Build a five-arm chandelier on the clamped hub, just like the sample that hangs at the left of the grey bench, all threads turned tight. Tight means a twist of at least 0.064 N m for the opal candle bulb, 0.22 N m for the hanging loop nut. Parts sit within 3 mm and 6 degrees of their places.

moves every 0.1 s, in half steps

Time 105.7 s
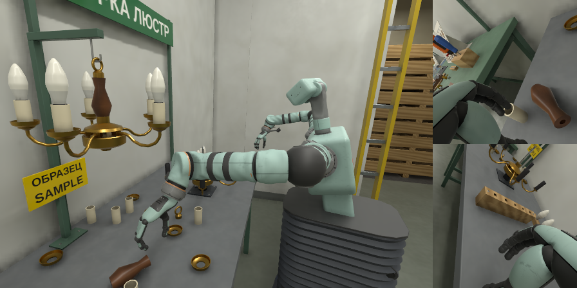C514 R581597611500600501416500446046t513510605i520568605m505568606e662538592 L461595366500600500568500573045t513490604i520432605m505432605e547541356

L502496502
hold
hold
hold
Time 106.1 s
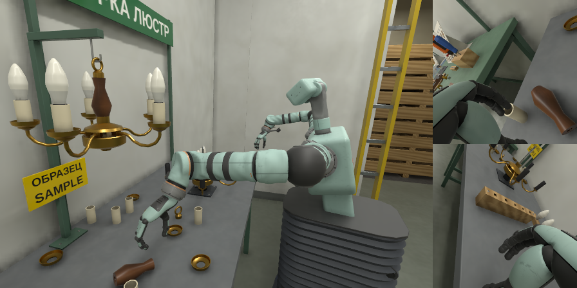C514 R581597611500600501416500446046t513510605i520568605m505568606e662538592 L461595366500600500568500573045t513490604i520432605m505432605e547541356

L513496505500504500500
L528494513500510500500
L550490521500520500500
L569488529500528500500
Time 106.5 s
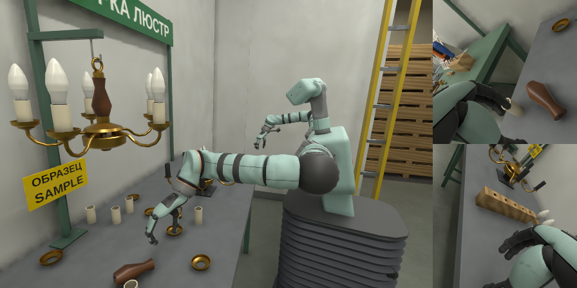C514 R581597611500600500416500446046t513510605i520568605m505568606e662538592 L468594370499600499576501565045t513490604i520432605m505432605e552544353

L584490533502534500500
L590496535502536498500
L580502532500532498500
L565506527500526498500
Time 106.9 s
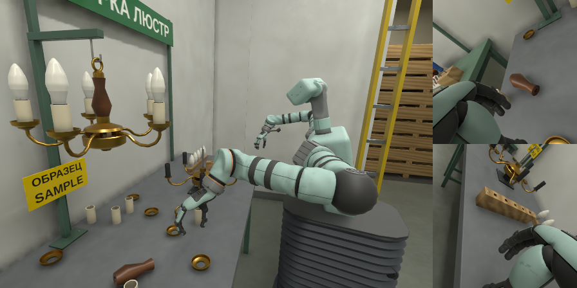C514 R581597611500600500416500446046t513510605i520568605m505568606e662538592 L486594378499600499590501544046t513490604i520432605m505432605e569551347

L544508519502518498500
L527504511502512498500e520498498
L515502505
hold
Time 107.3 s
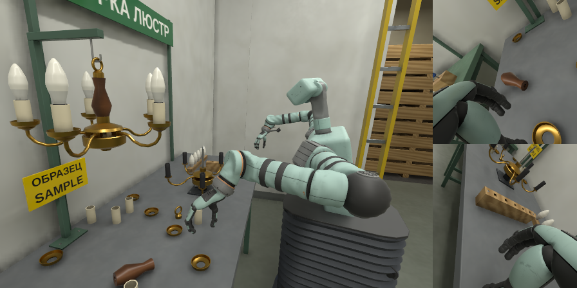C514 R581597611500600500416500446046t513510605i520568605m505568606e662538592 L491595380500600500593501538046t513490604i520432605m505432605e575552346

hold
hold
hold
L494498505500504500500
L487500513500510500500
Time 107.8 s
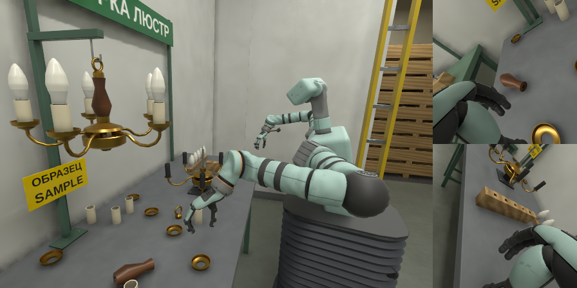C514 R581597611500600501416500446046t513510605i520568605m505568606e662538592 L490595381500600500593500536046t513490604i520432605m505432605e574552346

L474504525498518498500
L463506534496524498500
L454508543494530499500
L451510549494534501500e436484519
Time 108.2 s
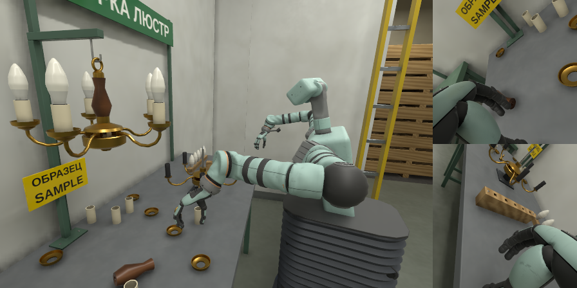C514 R581597611500600501416500446046t513510605i520568605m505568606e662538592 L481597389501600496599499516046t513490604i520432605m505432605e564548348

L449508550494534501500
L449508550496536500500
L449510550496536500500
L449510550494534503500
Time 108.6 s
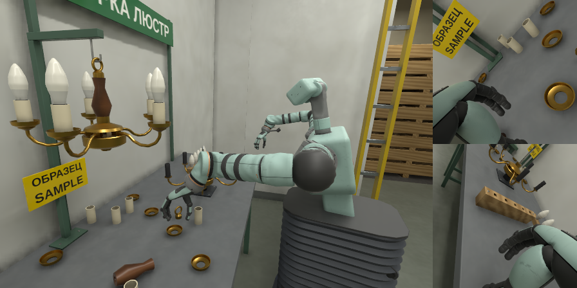C514 R581597611500600501416500446046t513510605i520568605m505568606e662538592 L469600400500600491599499490046t513490604i520432605m505432605e551542354

L449510550494536503500
L449510550494536503500
L447508550494534505500
L449508550496534504500
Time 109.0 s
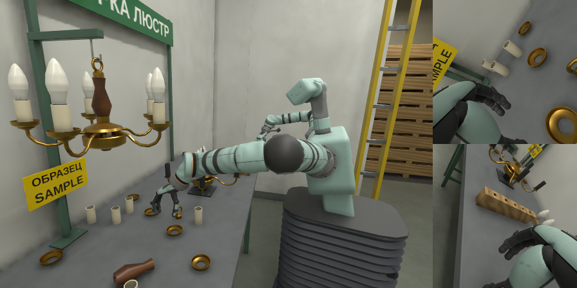C514 R581597611500600501416500446046t513510605i520568605m505568606e662538592 L457603411496599487593499464046t513490604i520432605m505432605e538536363

L449510550496536502500e445498548
L449510550496536504500e445502552
L449510550496536504500
L449508550495534507500
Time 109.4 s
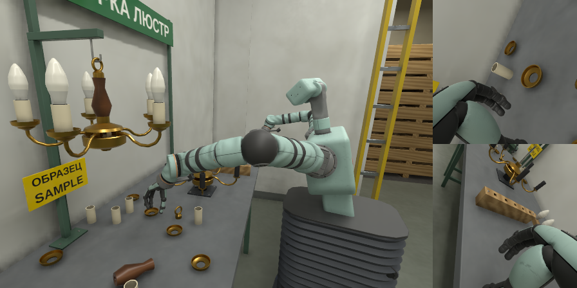C514 R581597611500600501416500446046t513510605i520568605m505568606e662538592 L445606422490598485580499440046t513490604i520432605m505432605e526536374

L449510550495534507500
L449510548496536504500
L448508546496536504500
L452508545497532506500
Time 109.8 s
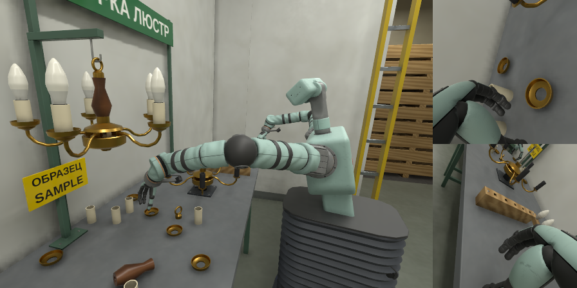C514 R581597611500600501416500446046t513510605i520568605m505568606e662538592 L433608433483597485562499421046t513490604i520432605m505432605e516541386

L460508538499528506500
L469506531499522506500
L480504520500516504500
L489500511500510502500
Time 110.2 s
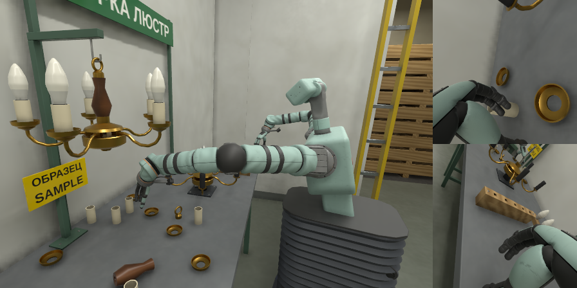C514 R581597611500600501416500446046t513510605i520568605m505568606e662538592 L426610440479597487549499413046t513490604i520432605m505432605e511549395

L496500504
hold
hold
L502496498
B499500501
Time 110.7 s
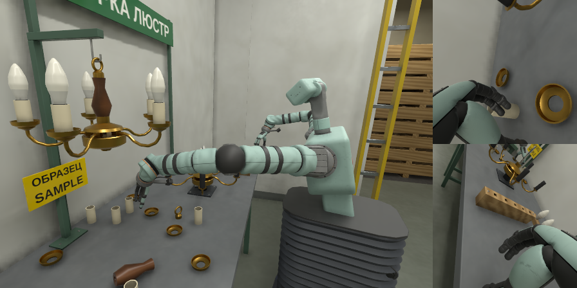C514 R581597611500600500416500446046t513510605i520568605m505568606e662538592 L426610440478597487548500413046t513490604i520432605m505432605e510550396

B492505509
B481514523
B469522536
R504484483502500500500 B460527545
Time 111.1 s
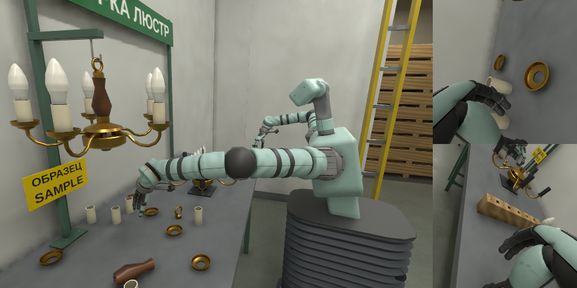C514 R575598601500600500419500441046t513510605i520568605m505568606e659537585 L432611420479597485554499416046t513490604i520432605m505432605e520550379

B457529548
B461526545
B471520534
B484512520
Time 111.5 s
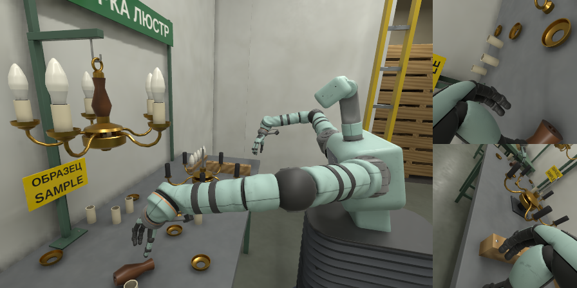C514 R569595572500600501428501431046t513510605i520568605m505568606e651538571 L450610374480597484564501423046t513490604i520432605m505432605e540551349

hold
L497498508498500500500
R502500502
hold
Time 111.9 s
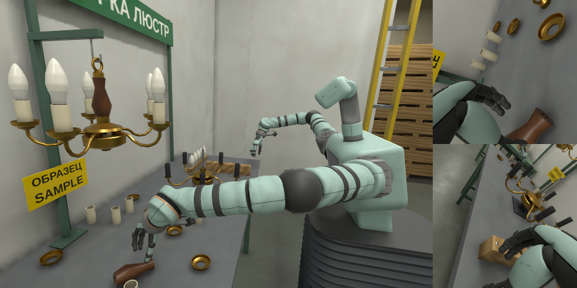C514 R566598572501600500429500430046t513510605i520568605m505568606e650538570 L450611373481597483565499424046t513490604i520432605m505432605e542551346

hold
hold
hold
hold
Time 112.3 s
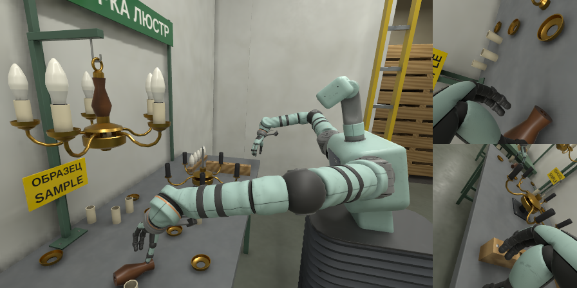C514 R567597571500600500428500430046t513510605i520568605m505568606e651538569 L451610372481597483565500424046t513490604i520432605m505432605e542550346

hold
hold
L506510499
L506526499
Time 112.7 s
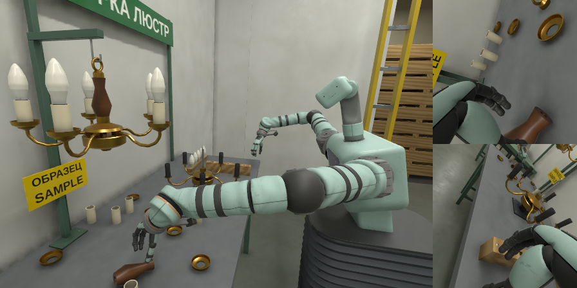C514 R567597571500600500428500430046t513510605i520568605m505568606e651538569 L451611372481597483565500424046t513490604i520432605m505432605e542551346

L504538500
L502542500
L502534500
L504518500
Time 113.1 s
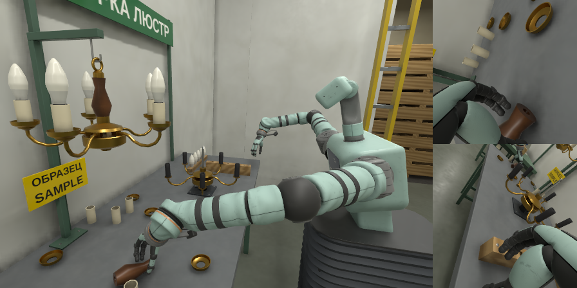C514 R567597571500600500428500430046t513510605i520568605m505568606e651538569 L451620372481597483565500424046t513490604i520432605m505432605e542556347

L504504498
hold
L502498500
Lt500496500i500503500m500502500
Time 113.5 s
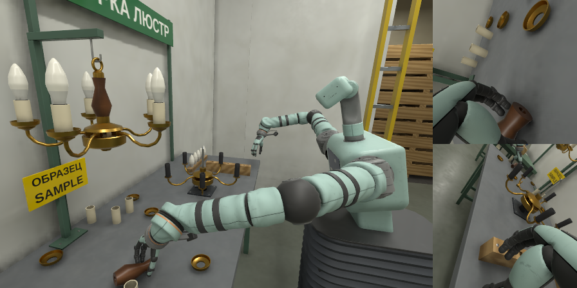C514 R567597571500600500428500430046t513510605i520568605m505568606e651538569 L451621372481597483565500424046t513490604i520432605m505432605e541556347

Lt500491500i500508500m500508500
Lt500487500i500512500m500512500
Lt500489500i500512500m500511500
Lt500498500i500501500m500501500
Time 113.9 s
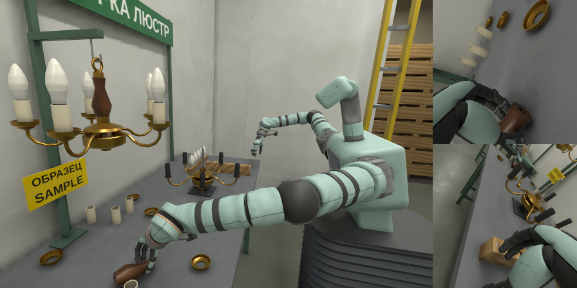C514 R567597571500600500428500430046t513510605i520568605m505568606e651538569 L451621372481597483565500424024t513479604i520443605m505442605e541556347

Lt500494498i500502499m500502499
Lt501489497i499504499m500504498
Lt501487497i499506499m500507498
Lt501490498i499506499
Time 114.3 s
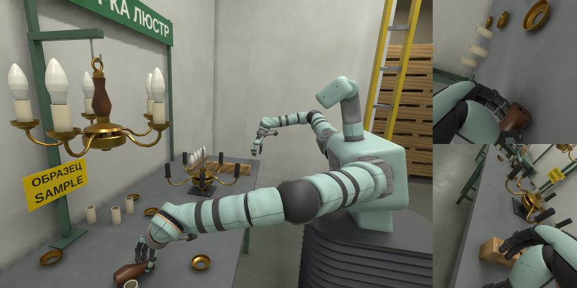C514 R567597571500600500428500430046t513510605i520568605m505568606e651538569 L451621372481597483565500424021t513476604i520443605m505443605e541556347

L504492500t501490497i500507498
L504486500t500489497m500506498
L502478500
L502472500i499506499
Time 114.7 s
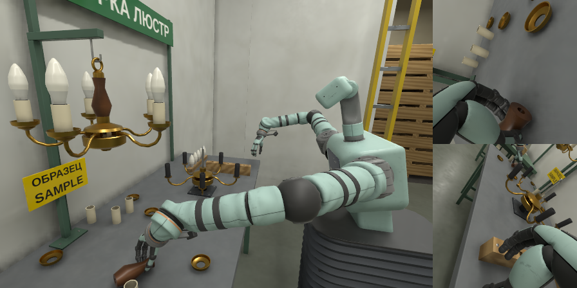C514 R567597571500600500428500430046t513510605i520568605m505568606e651538569 L451619372481597483565500424020t513476604i520444605m506443605e542555346

L502468500
L504466500
L502468500
L502474500
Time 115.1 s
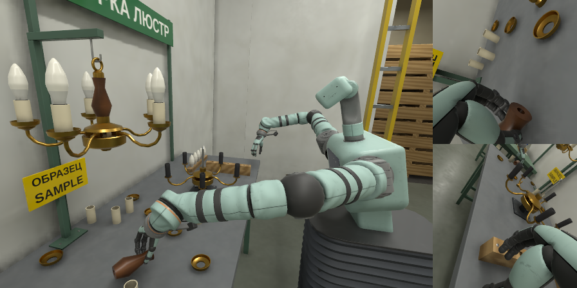C514 R567597571500600500428500430046t513510605i520568605m505568606e651538569 L451613372481597483565500424020t513476604i520444605m506443605e542552346

L502484500
hold
hold
L504496500
Lt502488497
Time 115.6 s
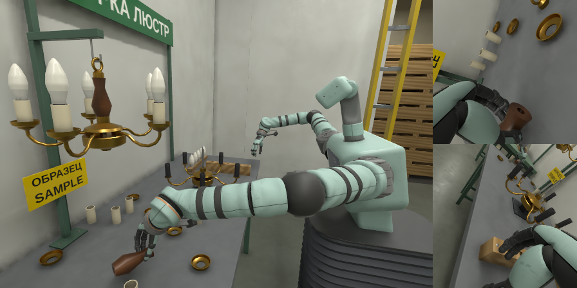C514 R567597571500600500428500430046t513510605i520568605m505568606e651538569 L451611372481597483565500424020t513476604i520444605m506443605e543551346

hold
L511492507504498498500
L520486518507494493500e500484502
L534478533511492489500e506470499
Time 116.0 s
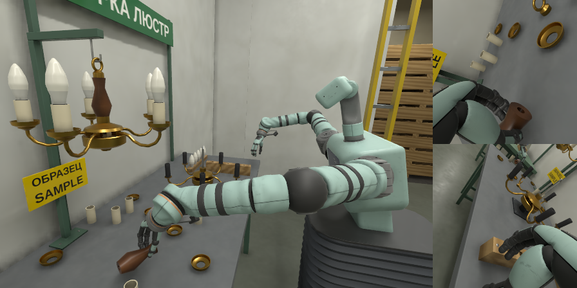C514 R567597571500600500428500430046t513510605i520568605m505568606e651538569 L454610375485598486567500426020t513476604i520444605m506443605e543549345

L547472547516488482500
L558468558522484478500
L561464562526484477500
L561464566526484477500
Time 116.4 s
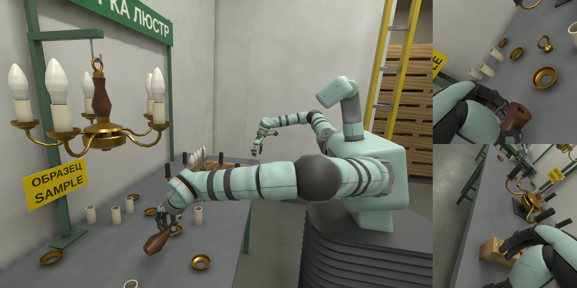C514 R567597571500600500428500430046t513510605i520568605m505568606e651538569 L466603389501600502576501434020t514476604i520444605m506444605e547542342

L561464568526484477500
L559464568528484477500
L556464571530484479500e510478499
L554462573530482481500
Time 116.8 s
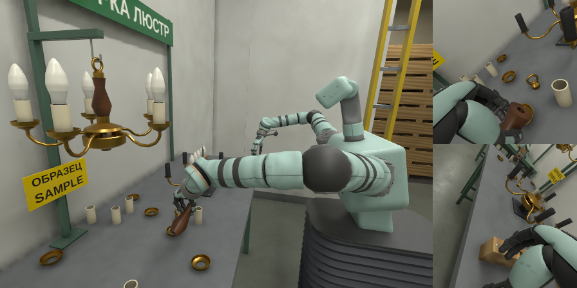C514 R567597571500600500428500430046t513510605i520568605m505568606e651538569 L479596405514596523583501445020t513476604i520444605m506444605e550537340

L552462573530482481500
L550462573530484481500
L548462575530484483500
L544462578533484485500
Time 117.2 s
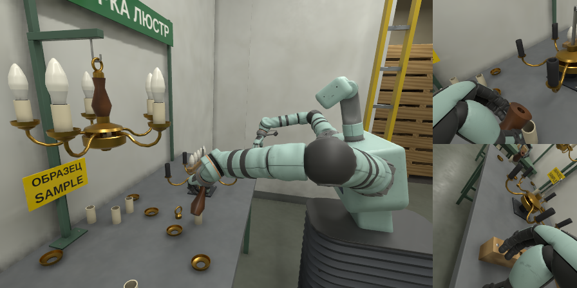C514 R567597571500600500428500430046t513510605i520568605m505568606e651538569 L489588422522586547590501457020t513476604i520444605m506444605e551533340

L541462580533484487500e494484517
L537464581533484487500e491474527
L535464581533484487500
L533464583533484488500
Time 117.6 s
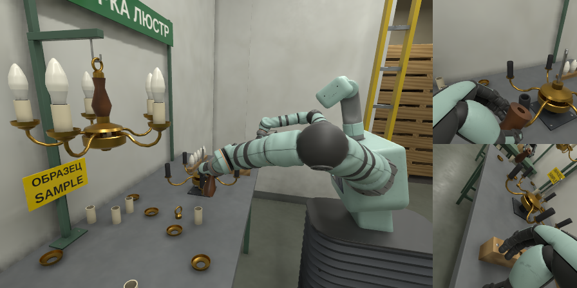C514 R567597571500600500428500430046t513510605i520568605m505568606e651538569 L497580441523569569595500468020t513476604i520444605m506444605e550527346

L531466585533484490500
L527466586533484492500
L523464586533482492500e494444599
L521466584533482492500e494462595
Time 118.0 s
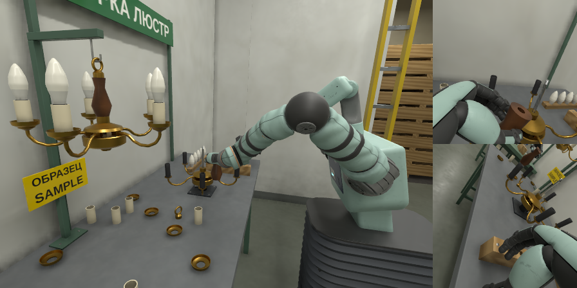C514 R567597572500600500428500430046t513510605i520568605m505568606e651538570 L502572462517548586598500481020t513476604i520444605m506444605e549513364

L519468581532482495500e493476591
L518470573530484497500e494486579
L514478559524488499500
L510484541518492500500
